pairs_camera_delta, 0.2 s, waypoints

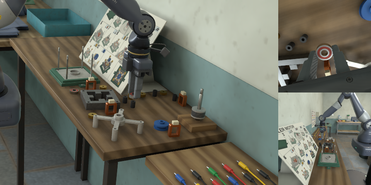R -15 -2 1473, -10 92 37, 45 37 -81, 31. Camera 1442, 10 -92 -37

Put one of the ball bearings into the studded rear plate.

position x=-34 y=-31 z=+23 rotation rx=+0.0 ry=-0.1 rz=+0.2 grip=-30
